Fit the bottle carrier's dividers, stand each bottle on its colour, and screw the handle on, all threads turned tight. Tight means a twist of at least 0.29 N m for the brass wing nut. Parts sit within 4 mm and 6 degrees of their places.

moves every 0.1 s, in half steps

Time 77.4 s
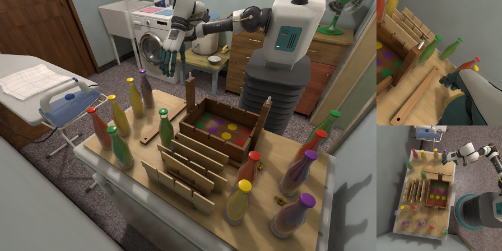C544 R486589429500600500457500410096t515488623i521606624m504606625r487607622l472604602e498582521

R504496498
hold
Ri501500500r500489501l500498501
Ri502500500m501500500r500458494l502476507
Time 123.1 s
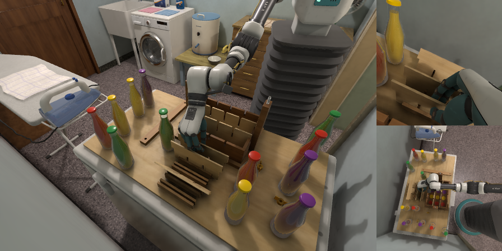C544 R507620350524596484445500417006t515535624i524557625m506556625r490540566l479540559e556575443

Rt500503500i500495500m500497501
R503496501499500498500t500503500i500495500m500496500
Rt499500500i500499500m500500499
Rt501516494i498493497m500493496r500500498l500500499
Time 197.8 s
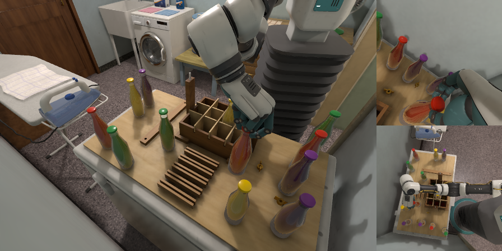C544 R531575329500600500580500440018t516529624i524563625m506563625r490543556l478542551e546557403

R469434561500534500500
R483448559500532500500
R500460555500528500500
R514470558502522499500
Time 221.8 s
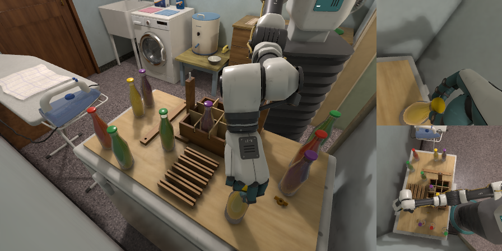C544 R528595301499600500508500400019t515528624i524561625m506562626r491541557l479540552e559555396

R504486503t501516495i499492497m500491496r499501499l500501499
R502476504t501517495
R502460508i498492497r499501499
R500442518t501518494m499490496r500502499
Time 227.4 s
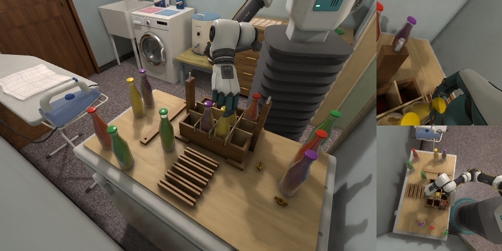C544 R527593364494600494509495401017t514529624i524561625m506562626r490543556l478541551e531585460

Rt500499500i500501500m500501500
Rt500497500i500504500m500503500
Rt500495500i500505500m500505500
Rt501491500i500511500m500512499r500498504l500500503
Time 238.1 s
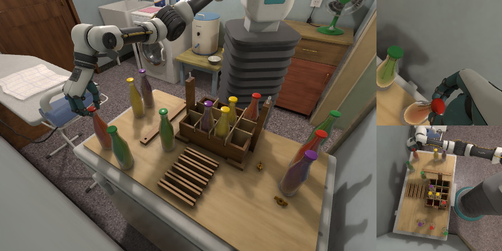C544 R416595370500600500457500410020t515525624i524560625m506561625r490540562l479540556e482552450

Rt500513497i499492498m500493497r500500497l500501498
Rm500493498l500500498
Rr500500497l500500498
R504486505t501514497l500501498
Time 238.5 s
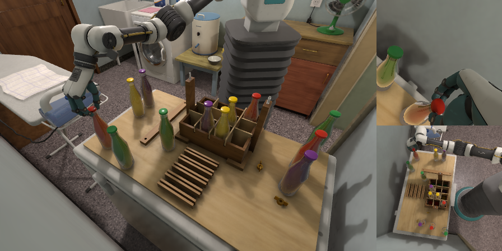C544 R416595370500600500457500410020t515525624i524559625m506561625r491540558l479540553e482552450

R504476505t501515496r499501498l500501498
R508456503m500493497
R516436501500502500500i498492497l500501499
R532418498500500500500t502517496i498491497m499491496r500502499
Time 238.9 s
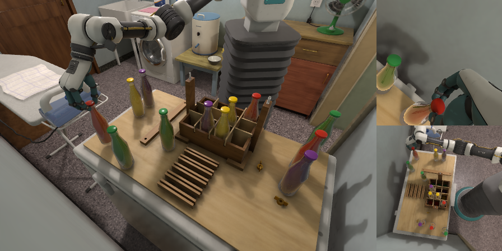C544 R417587370500600500457500410019t515526624i524560625m507561625r490541557l478542551e481552450

R555412494500496500500
R575414489500492500500t502518495
R589420482500488500500r500501499
R598430478500488500500
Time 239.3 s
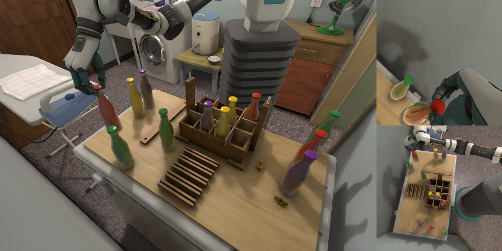C544 R432571366499600500462500407019t515526624i523560625m506560625r490543556l478542551e480553453

R603440474499488498500
R605450469501490497500
R609456464500492500500
R612464461500494500500
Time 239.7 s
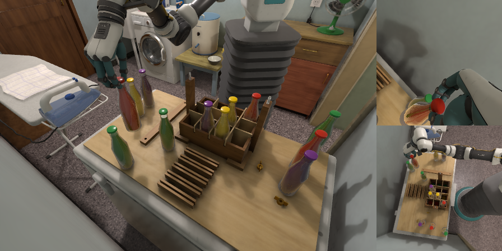C544 R454562359499600500468500405019t515526624i523560625m506561625r490543556l478542551e487556446

R609470460500496500500
R610474457
R610478457500498500500t500517496
R610480457
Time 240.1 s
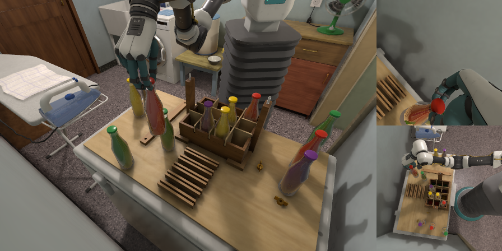C544 R476558350500600500470500405019t515526624i523560625m506561625r490543556l478542551e502559433

R608482456
R610484457
R612486461
R615488468
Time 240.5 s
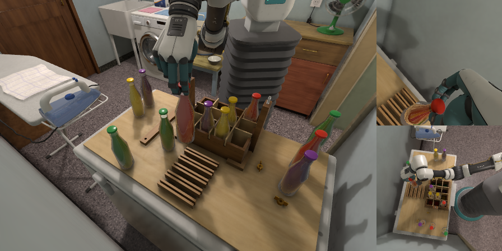C544 R498556341500600500470500405019t514526624i523559625m506561625r490543556l478542551e521558423

R617490476
R614492488500498500500
R607492503500496500500
R592496521500496500500
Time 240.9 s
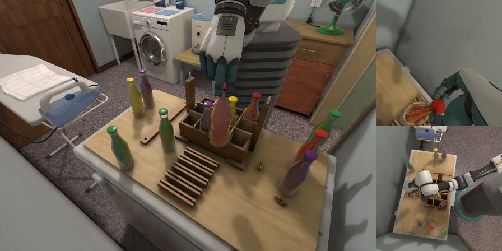C544 R520556339500600500472500404019t514526624i523559625m506561625r490543556l478542551e539559420

R578502539500496500500
R568510556500494500500
R565516569502492499500
R557524566502490499500
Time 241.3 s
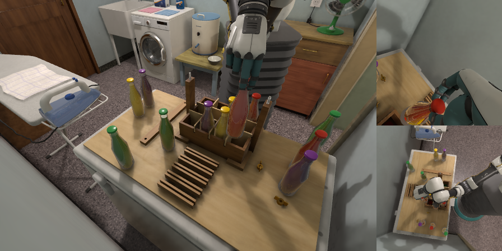C544 R534559350500600500476500403019t514526624i523559625m506561625r490543556l478542551e551567425

R544530552502490499500
R529532533500490500500
R515528517500492500500
R505518506
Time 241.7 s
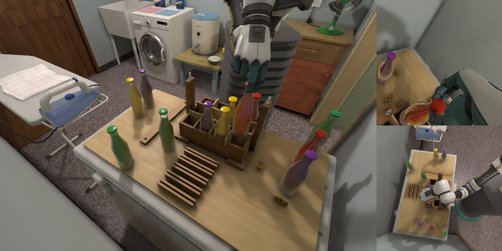C544 R539566356500600500482500402019t514526624i523559625m506561625r490543556l478542551e556575431

hold
R504498503
hold
hold
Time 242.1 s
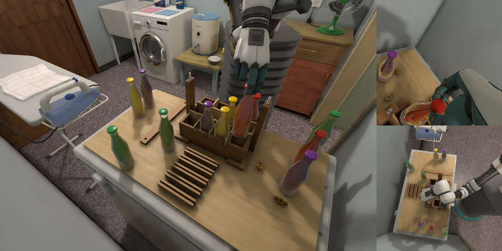C544 R539567356500600500482500402019t514526624i523559625m506561625r490543556l478542551e556575432

hold
hold
R500494500
R499494498
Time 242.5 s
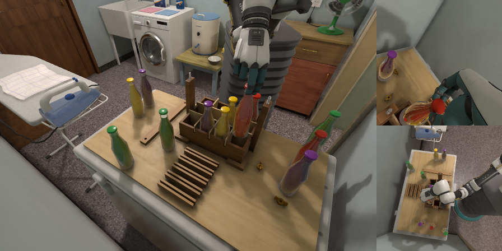C544 R539567356500600500482500402019t514526624i523559625m506561625r490543556l478542551e556575432

hold
hold
hold
R504500500501500502500
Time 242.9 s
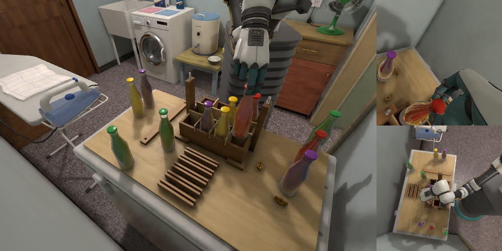C544 R539567355500600500482500402019t514526624i523559625m506561625r490543556l478542551e556575432

R504504498
R504508498503500501500
R503508501
R502510504
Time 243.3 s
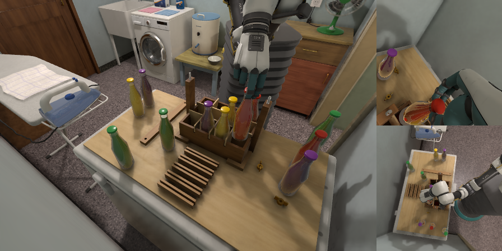C544 R539570355499600502482502402019t514526624i523559625m506561625r490543556l478542551e556576432

R503512505
R502506504
hold
hold
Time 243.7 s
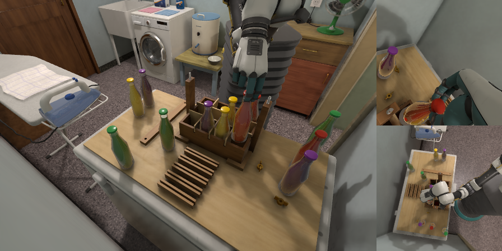C544 R539572355499600502482502402019t514526624i523559625m506561625r490543556l478542551e556577434

hold
R504504503498500501500
R502518504
R502540504
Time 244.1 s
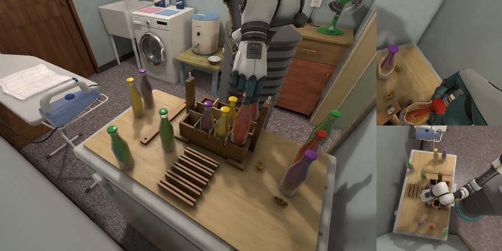C544 R539575355499600501482501402019t514526624i523559625m506561625r490543556l478542551e556578435

R502556504
R504566503
R504566503
R504550503
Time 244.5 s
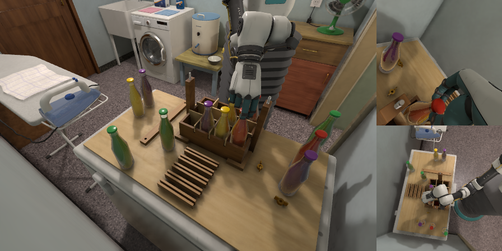C544 R539589355499600501482501402019t514526624i523559625m506561625r490543556l478542551e556584442

R502532504
R501512502t502518494i499492497
R501504502t501513496i499494498m500493497
Rt500505499i500498499m500498499
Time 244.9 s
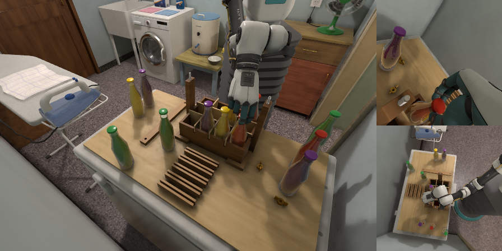C544 R539593355499600501482501402019t514526624i524559625m506561625r490543556l478542551e555586444

Rt500499500i500501500m500501500
Rt500497500i500503500m500503500
Rt500495500i500505500m500505500
Rt500492500i500513500m500512500r500498504l501498503
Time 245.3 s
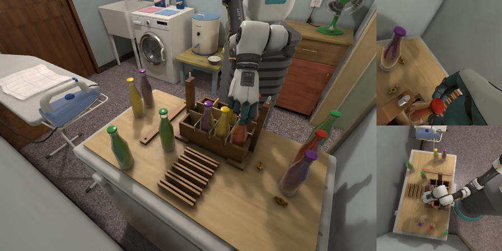C544 R539593355499600501482501402027t514522624i524563625m506565625r490543556l478542551e555586444

R504498503t501494500r500499504l500499503
R504498503t501499500i500507500m500506500r500498507l500499504
Rt501502500r500499505l500499502
Rt500503500r500500504l501497504
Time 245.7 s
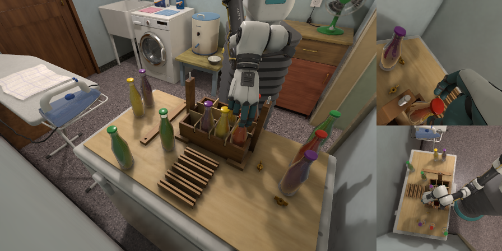C544 R539593355499600501482501402038t515519624i524573625m506573625r490540563l478540555e555586444

Rm501500500r500500502l501498503
Rr500500502l500499504
Rr500500502l500500502
Rr500500502
Rl500501501
hold
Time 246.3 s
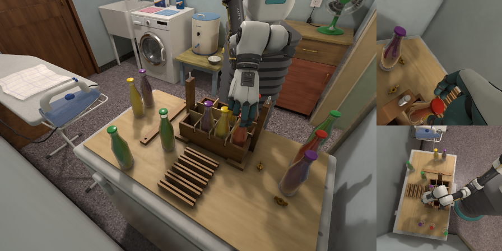C544 R539593355499600501482501402037t515520624i524573625m507573625r490540566l478539560e555586444

R501488502
R501476502
R507454497501494502500
R516434486501486502500
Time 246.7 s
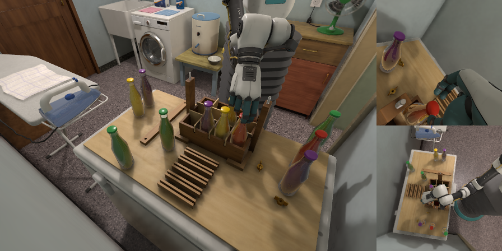C544 R539587354499600501485501401037t515520624i524573625m507573625r490540566l478539560e556585442

R530424466503476501500t500499500i500501500m500501500
R545430446507468501500
R559444433507462501500
R571462429506460499500
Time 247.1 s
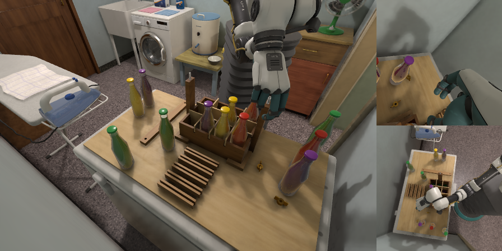C544 R549575342497600505508505400039t515520624i524574625m507574625r490540566l478539560e557571429

R575482434504462498500
R578498437500462496500
R576512440497460495500
R571526444496460495500
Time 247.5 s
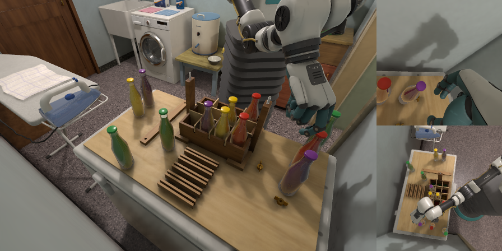C544 R562575331498600506532507405039t515520624i524574625m507574625r490540566l478539560e560558421

R561540451494462496500
R549550459491466495500
R537550470491474495500
R519542484492484497500
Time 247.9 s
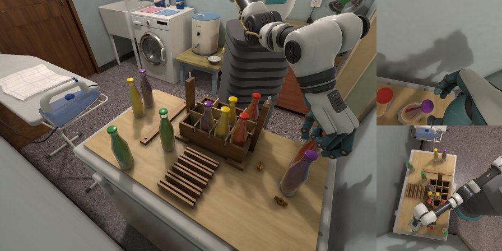C544 R573585321500600502555502416039t515520624i524574625m507574625r490540566l478539560e560550417

R509528496
hold
hold
R504498503500500500500
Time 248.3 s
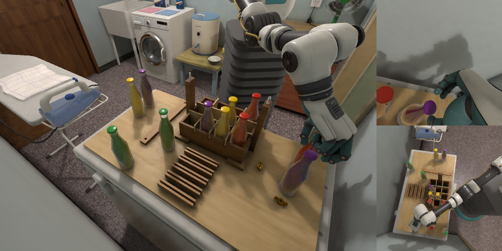C544 R574588320500600500556500417039t515520624i524574625m507574625r490540566l478539560e560551417

hold
hold
R502510504
R502522504
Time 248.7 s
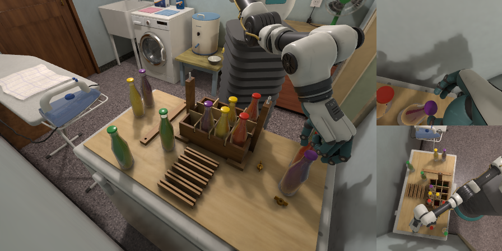C544 R574590320500600500557500417039t515520624i524574625m507574625r490540566l478539560e560551417

R502530504
R501526502t500505500i500495500m500495500
R502518504
R502508504m500495500
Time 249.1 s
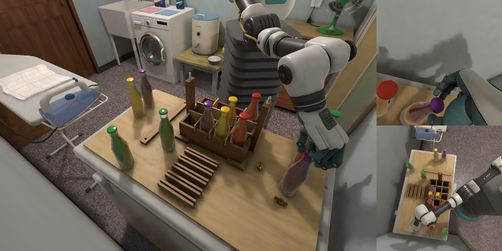C544 R574595320500600500556500417031t515524624i524570625m507570625r490540566l478539560e560552418

Rt500503500i500495500m500495500
Rt500503500i500495500m500495500
Rt500503500i500495500m500495500
Rt500504500i500495500m500495500
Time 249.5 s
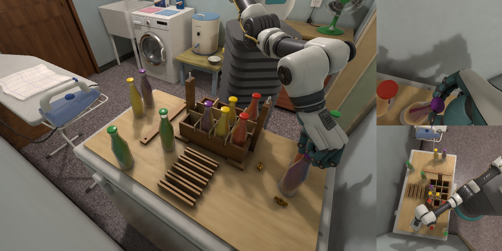C544 R574595320500600500556500417023t515526624i524564625m507564626r490540566l478539560e560552418

Rt500499500i500495500m500495500
Ri500495500m500494500
Rt500505499i499498499m500498499l501500499
Rt501515497i499497499m499497498r500500497l501500498
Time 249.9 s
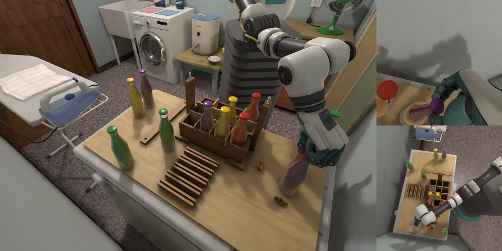C544 R574595320500600500556500417021t515525624i524561625m507561626r490540566l479539560e560552418

Rt502522494i499495497m499495496l501500497
Ri499492497m499492496
Ri499490497m500490496r500500497l500500497
Rt501517495r500500497
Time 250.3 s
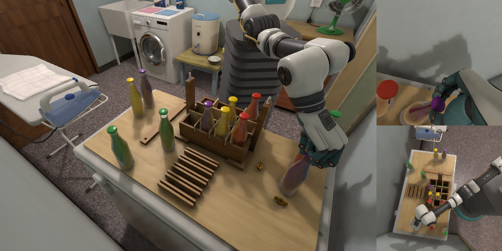C544 R574596320500600500557500417018t515529624i524562625m506562625r490540562l479540556e560552418

Ri498490497l500500498
R502492504r500500497l501501498
hold
Rr500500497l500501498
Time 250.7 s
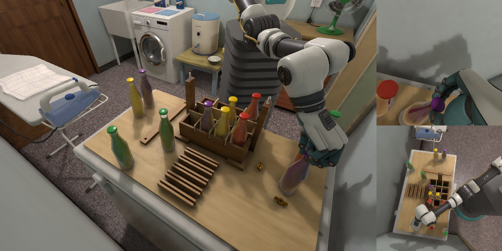C544 R574595320500600500556500417018t515529624i524562625m507562625r491540559l479540554e560552418

hold
Rr499501498l500500498
hold
R502486504498498501500
R502476504r500501499l500501499
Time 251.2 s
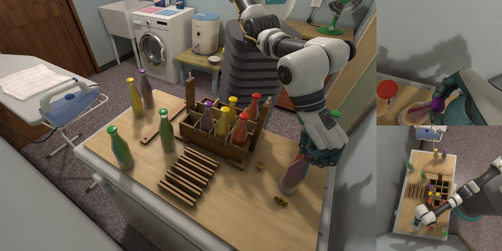C544 R574595320500600500557500418018t515529624i524562625m507562625r490541557l479541552e560553418

R497458504500498500500
R491436504500494500500
R474420506500492500500r500501499
R454416506500492500500
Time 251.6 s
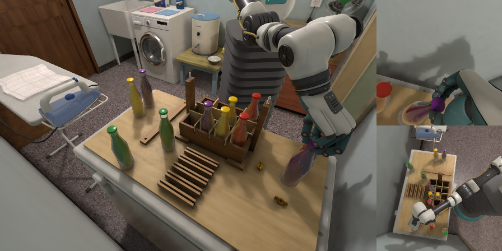C544 R570583321500600500560500420018t515529624i524562625m507562625r490542556l478542551e558550417

R429420509500494500500
R411424509500496500500
R402436513
R396442514
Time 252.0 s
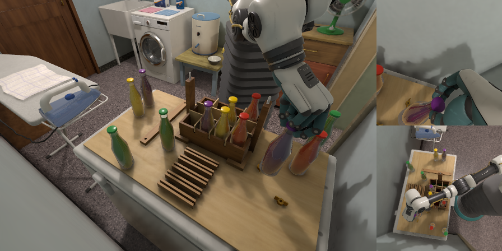C544 R554570322500600500562500422018t515529624i524562625m507562625r490542556l478542551e548546414

R397448520
R396452529
R398456541500498500500
R402460555
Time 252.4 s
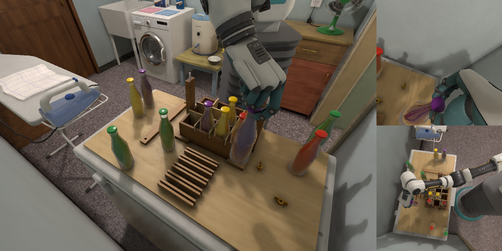C544 R530561328500600499563500422018t515529624i524562625m507562625r490542556l478542551e534545415

R408462568
R417468577502498499500
R424472587502496499500
R429474593500496500500
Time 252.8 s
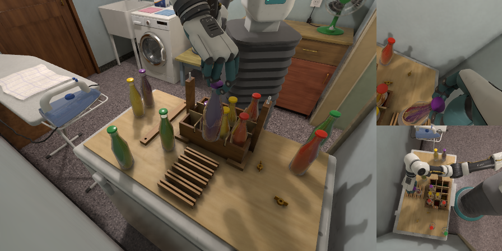C544 R512555344500600499564499423018t515529624i524562625m507562625r490542556l478542551e518551421

R436476599500496500500
R440478603502496499500
R450476605502496499500
R459472605502496499500
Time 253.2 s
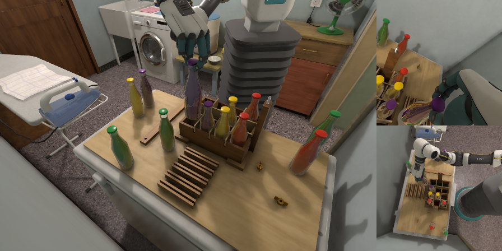C544 R501552362500600499566499425018t515529624i524562625m507562625r490542556l478542551e497557436

R475466598502496499500
R493464583
R515460564
R533458546
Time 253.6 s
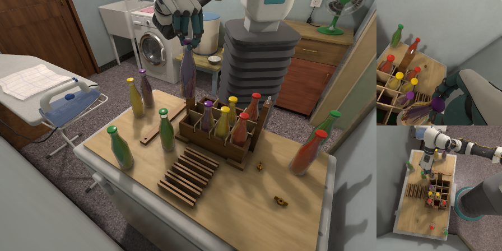C544 R499545380499600499567500426018t515529624i524562625m507562625r490542556l478542551e480552453

R550456532
R562458519
R567468511502502499500
R562484506500504500500
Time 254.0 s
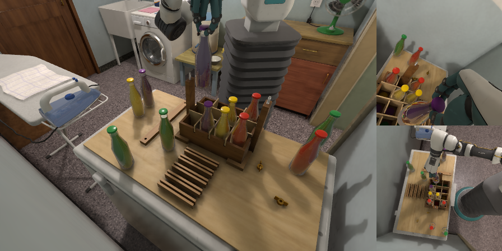C544 R511538384500600500567500426018t515529624i524562625m507562625r490542556l478542551e482552449

R554510506500506500500
R545534507500508500500
R538560506502510499500
R529582506500510500500
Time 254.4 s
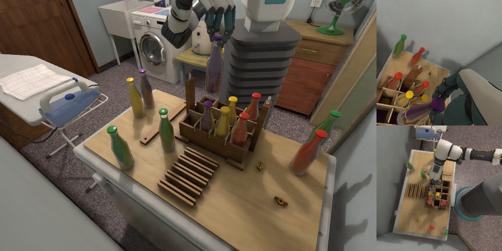C544 R518546385500600500563500422017t515529624i524562625m507562625r490542556l478542551e487560448

R521590503500510500500
R512586503500510500500
R507566501
R505542502500504500500
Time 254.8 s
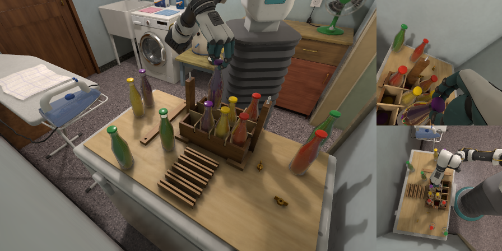C544 R521565385500600500558500418017t515529624i524562625m507562625r490542556l478542551e489570458

R504522503
hold
R503496501
hold
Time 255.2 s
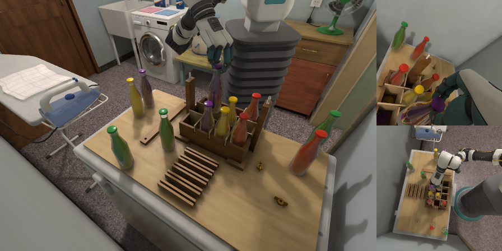C544 R521567385500600500557500418017t515529624i524562625m507562625r490542556l478542551e489572460

hold
hold
hold
R504496500
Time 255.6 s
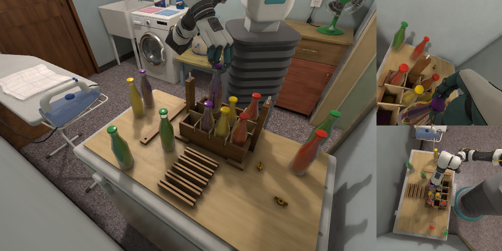C544 R521567385500600500557500418017t515529624i524562625m507562625r490542556l478542551e489572460

hold
hold
hold
R503498501494500501500
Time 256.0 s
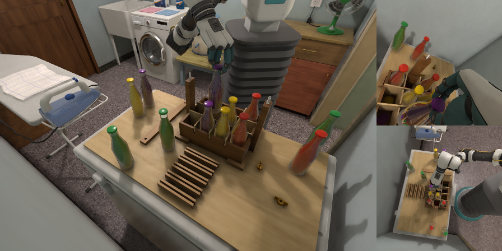C544 R521567385500600500557500418017t515529624i524562625m507562625r490542556l478542551e489572460

R504500503489500501500
R504500503489500501500
R506500504490500498500
R505504502493500499500
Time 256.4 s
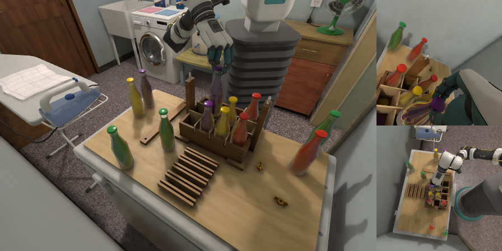C544 R521569385501600493557494418017t515529624i524562625m507562625r490542556l478542551e486571465

R505508502
R504510500
R504512500
hold
